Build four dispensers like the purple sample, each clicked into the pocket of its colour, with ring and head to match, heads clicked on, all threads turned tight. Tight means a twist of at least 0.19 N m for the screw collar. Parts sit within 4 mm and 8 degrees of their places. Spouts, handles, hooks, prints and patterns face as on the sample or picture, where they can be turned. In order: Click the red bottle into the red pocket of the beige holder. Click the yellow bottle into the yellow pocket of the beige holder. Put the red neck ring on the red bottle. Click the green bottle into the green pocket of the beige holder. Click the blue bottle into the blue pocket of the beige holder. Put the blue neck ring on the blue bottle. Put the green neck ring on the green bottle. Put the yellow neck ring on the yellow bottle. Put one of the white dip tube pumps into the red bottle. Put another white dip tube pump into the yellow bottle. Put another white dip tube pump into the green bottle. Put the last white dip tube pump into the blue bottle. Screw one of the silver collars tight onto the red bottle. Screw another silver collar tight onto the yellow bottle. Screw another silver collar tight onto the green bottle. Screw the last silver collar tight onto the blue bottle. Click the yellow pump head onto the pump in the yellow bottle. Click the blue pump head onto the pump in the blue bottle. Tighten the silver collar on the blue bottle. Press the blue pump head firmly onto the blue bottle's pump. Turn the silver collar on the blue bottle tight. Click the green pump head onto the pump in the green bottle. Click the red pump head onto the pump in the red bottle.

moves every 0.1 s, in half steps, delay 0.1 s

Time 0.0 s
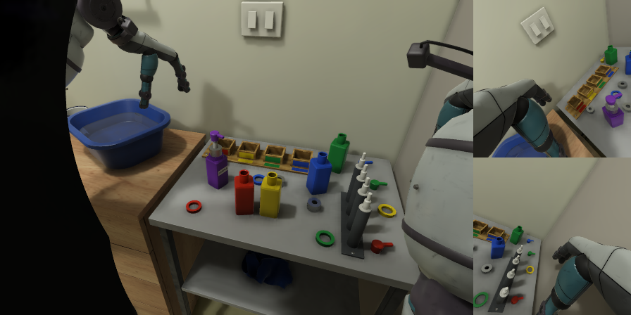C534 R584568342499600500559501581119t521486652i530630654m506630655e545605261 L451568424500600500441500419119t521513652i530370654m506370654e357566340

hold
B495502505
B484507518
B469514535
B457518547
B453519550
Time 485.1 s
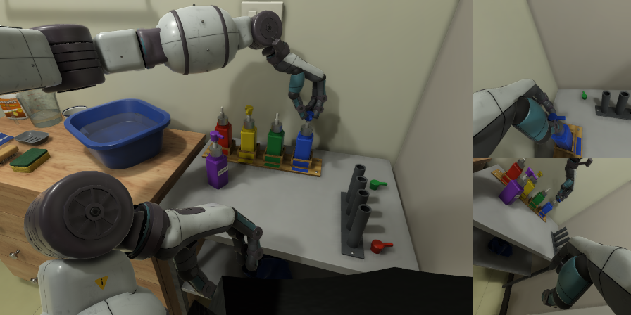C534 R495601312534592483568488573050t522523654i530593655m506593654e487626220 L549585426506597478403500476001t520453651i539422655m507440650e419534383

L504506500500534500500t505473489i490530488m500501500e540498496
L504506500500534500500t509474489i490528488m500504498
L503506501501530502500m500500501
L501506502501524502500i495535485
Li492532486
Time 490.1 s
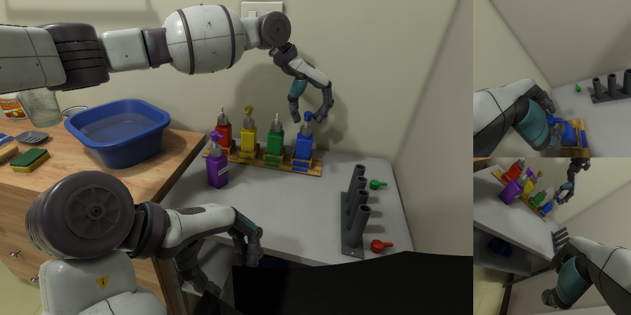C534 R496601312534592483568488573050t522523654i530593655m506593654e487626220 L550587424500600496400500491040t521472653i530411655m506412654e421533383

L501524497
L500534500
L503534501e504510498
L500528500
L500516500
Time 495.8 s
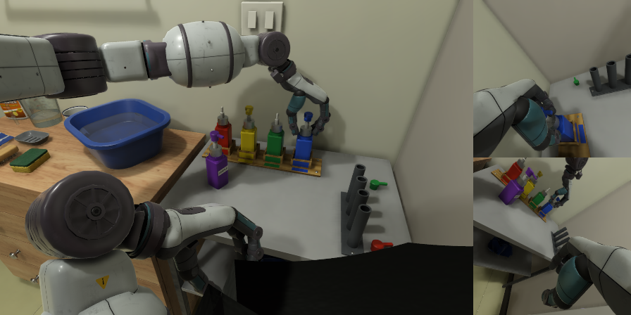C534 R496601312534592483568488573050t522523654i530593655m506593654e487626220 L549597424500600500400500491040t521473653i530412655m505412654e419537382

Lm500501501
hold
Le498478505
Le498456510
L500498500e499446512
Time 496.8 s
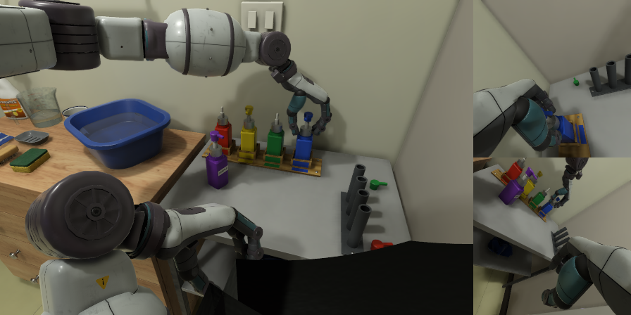C534 R496601312534592483568488573050t522523654i530593655m506593654e487626220 L549597424500600500400500492041t522473653i530411654m505411655e420523385

hold
hold
hold
L500490500t500499500i500502500m500503499
L500480500t500496500i500504500m500505499
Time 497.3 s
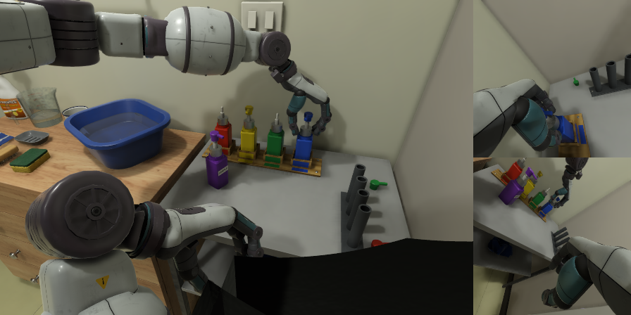C534 R496601312534592483568488573050t522523654i530593655m506593654e487626220 L549597424500600500400500492041t522473653i530411654m505411655e420522385

L500468500i500504500m500504500e496478502
L500466500t500501500i501500500m500499500e496476502
L501462502t500493499i500505499m500502500e496476502
L500464500t499500500i500501500m500501500
L500470500t500498500i500502500m500501500
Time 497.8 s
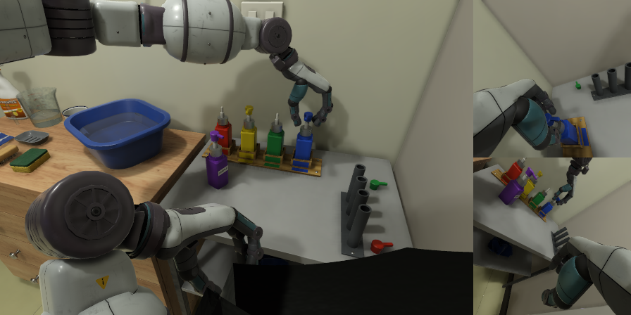C534 R496601312534592483568488573050t522523654i530593655m506593654e487626220 L550587424500600500400500491030t522467652i530417654m505416654e419516386

L500476500t501489498i500507499m500504499
Lt500499500i500501500m500501500
L501494502t500502501i500498501m500499501
Li500495501m500498501
L500500500
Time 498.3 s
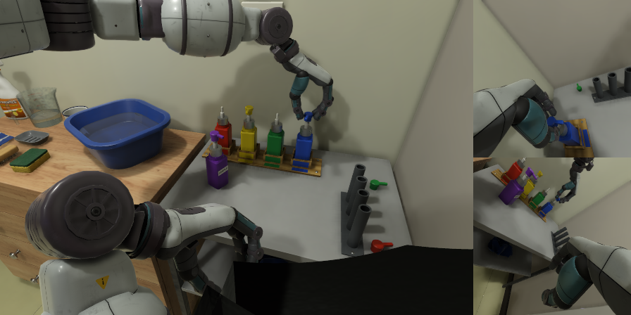C534 R496601312534592483568488573050t522523654i530593655m506593654e487626220 L550584424500600500400500491030t522467653i530417655m505416655e419515386

Lt500499500i500503500m500502500
Lt500495500i500506500m500506500
Lt500494500
Lt500495500i500506500m500506500
Lt500495500i500506500m500506500
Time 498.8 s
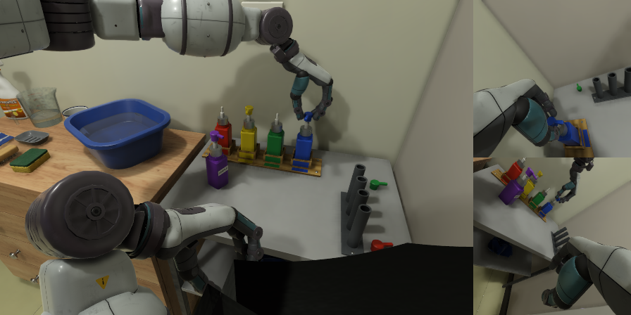C534 R496601312534592483568488573050t522523654i530593655m506593654e487626220 L550584424500600500400500492021t522463653i530422655m505421655e419515386

Lt500496500i500506500m500506500
Lt500501500i500501500m500503500
Lt500492497i500507497m501503498
Lt501483495i499511496m501505497
Lt501482495i499511496
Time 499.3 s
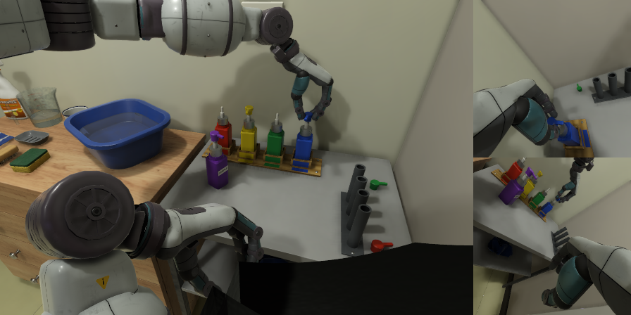C534 R496601312534592483568488573050t522523654i530593655m506593654e487626220 L550584424500600500400500492015t522461653i530425655m506425655e419515386

hold
L500500500500498500500i500511496
L501500502500490500500t502484495
L501500502500482500500
L500500500500478500500
L500500500500476500500
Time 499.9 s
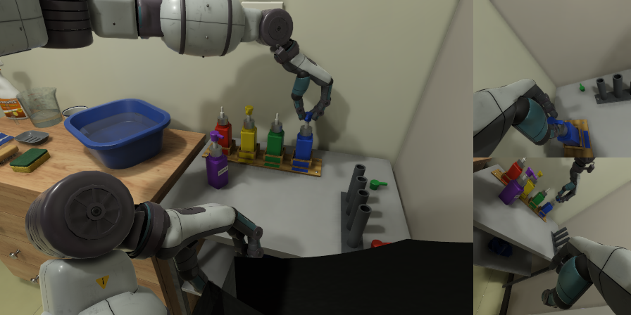C534 R496601312534592483568488573050t522523654i530593655m506593654e487626220 L550584424500600500401500483014t522460653i531426654m506425655e418514386

L500498500500478500500e496474500
L500498500500482500500
L500500500500488500500t502483495m500507497
Li499511496
Lt503482494i499512496
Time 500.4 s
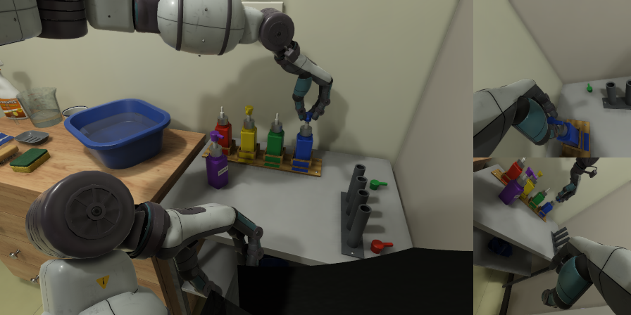C534 R496601312534592483568488573050t522523654i530593655m506593654e487626220 L550584424500600499405500468014t521460653i531426654m506425655e417509386

hold
Lt504479493i499514495m501508497
Lt504478493i499515495
L500500500500498500500
L500500500500492500500
L500500500500484500500
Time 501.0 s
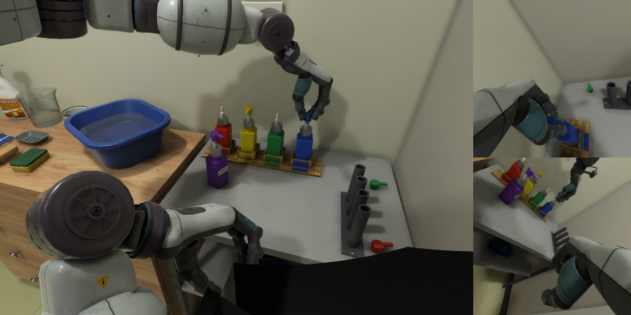C534 R496601312534592483568488573050t522523654i530593655m506593654e487626220 L550584424500600499406500467013t522460653i531426655m506425655e417509386

L500500500500480500500
L500500500502482499500
hold
L500500500501496502500
hold
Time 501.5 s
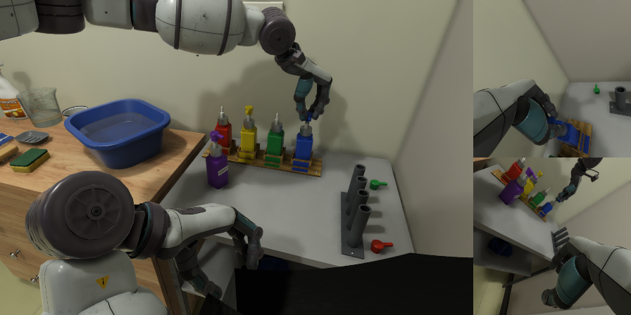C534 R496601312534592483568488573050t522523654i530593655m506593654e487626220 L550584424500600500410500456013t522460653i531426655m506425655e417507386

hold
hold
L500500500500506500500
L500500500499514498500
L500500500499520498500e498506501
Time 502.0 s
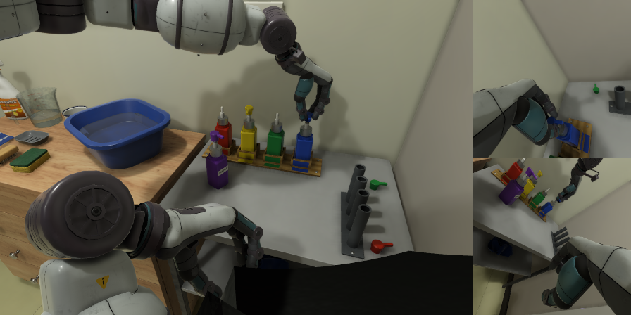C534 R496601312534592483568488573050t522523654i530593655m506593654e487626220 L550584424500600500409500458013t522460653i531426655m506426655e418507386

L500500500500522500500
L500500500500520500500
L500500500500516500500
hold
hold
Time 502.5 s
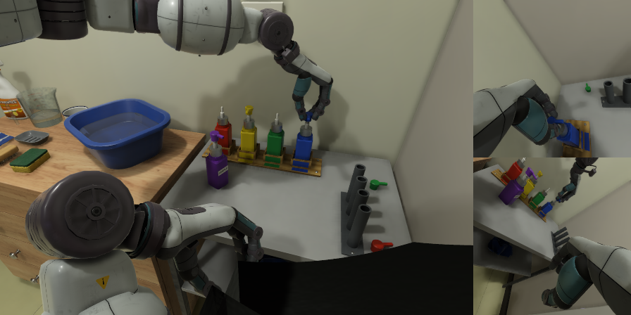C534 R496601312534592483568488573050t522523654i530593655m506593654e487626220 L550584424500600500404500473013t523460653i531426655m506426654e417509386

hold
L500500500500506500500
L500500500500510500500
L500500500500512500500
L500500500500510500500
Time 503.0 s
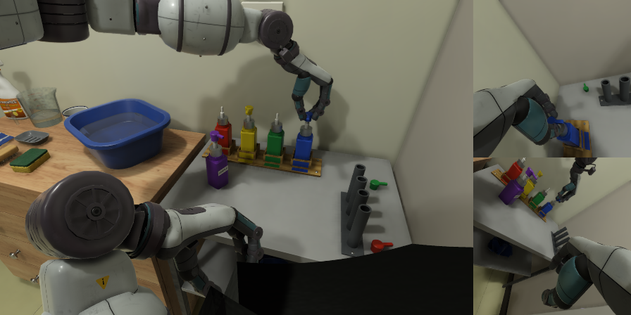C534 R496601312534592483568488573050t522523654i530593655m506593654e487626220 L550584424500600500402500479013t523460653i531426655m506426654e418511386

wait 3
Lt501489497i499508498m500504499
Lt501500500i500501500m500501500
Lt500501500i500499500m500499500
hold
Lt500500499i500499500m500499500
Lt500501500i500499500m500499500
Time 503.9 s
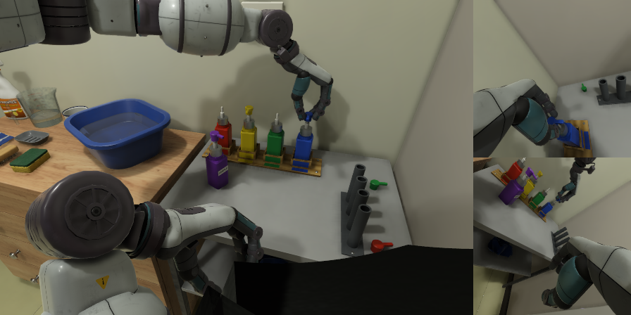C534 R496601312534592483568488573050t522523654i530593655m506593654e487626220 L550584424500600500402500481017t523462653i531424655m506424655e418512386

Lt500505500i500495500m500494500
Lt499508500i499490499m500489499
Lt499506500i499492499m500491499
Lt499502500i499496500m500496500
Lt499500500
L500508500t499503500i500497500m500497500
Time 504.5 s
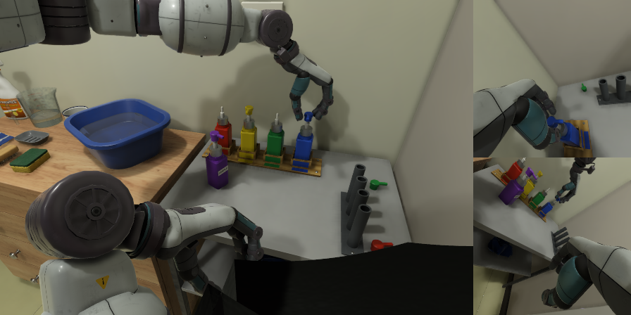C534 R496601312534592483568488573050t522523654i530593655m506593654e487626220 L550584424500600500402500481033t522469653i530415655m506415654e418512386

L499516498t499504500i500496500
L499526498
L500530500t500502500
L501538502e508514498
L500540500
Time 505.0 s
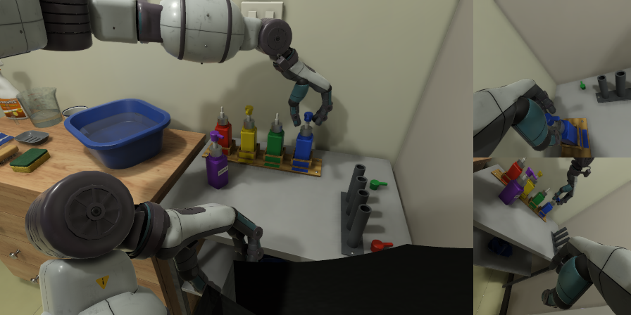C534 R496601312534592483568488573050t522523654i530593655m506593654e487626220 L550590424500600500402500481040t521472653i530411655m506412654e418514386

L500528500
L499518498
L500506500
hold
hold
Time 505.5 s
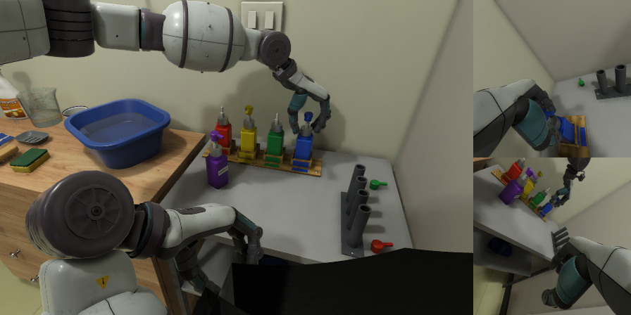C534 R496601312534592483568488573050t522523654i530593655m506593654e487626220 L549595424500600500402500481040t521472653i530411655m506412654e419517386

hold
Lt500496500i500504500m500503500
Lt500495500i500505500m500504500
Li500505500m500504500
Lt500496500i500505500m500504500
Lt500497500i500505500m500504500
Lt500497500i500506500m500504500
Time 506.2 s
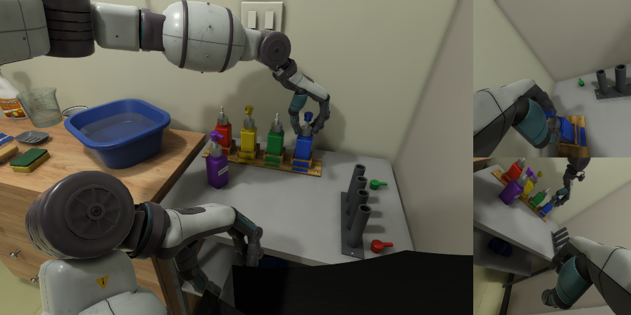C534 R496601312534592483568488573050t522523654i530593655m506593654e487626220 L549595424500600500402500481029t522467653i530418655m506417654e419517386

Lt500501500i500501500m500504500
Lm500504500
Lt500494499i500506499m500501500
Lt502478494i499515495m500504498
L500502500t502474492i499517494m500506497
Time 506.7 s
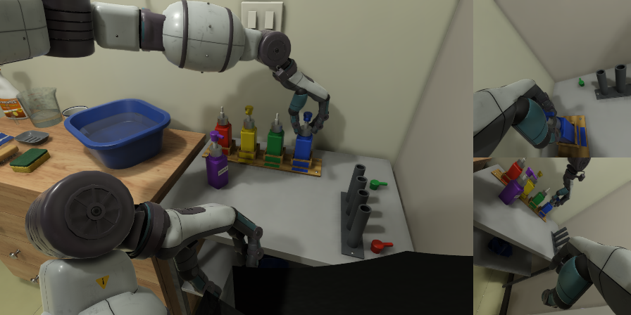C534 R496601312534592483568488573050t522523654i530593655m506593654e487626220 L549595424500600500402500481025t521466653i530421655m506420654e419517386

L500506500t503472491i499519494m501508497
L500510500i500519494m501508497
L500514500t503471491i500520493
L500518500t503468488i499523491m500510496
L500522500499500503500t504464486i499525490m500511495
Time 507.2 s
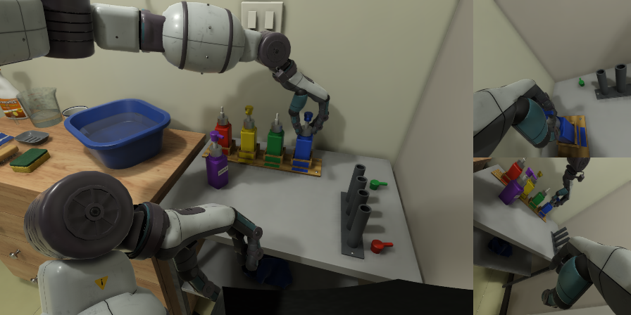C534 R495601312534592483568488573050t522523654i530593655m506593654e487626220 L550596424501600500402501481023t522465653i531422654m506421654e419518385

L501526502t504463486
Lm501511496
L501526502
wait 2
L499520503
L499516503
L499510503
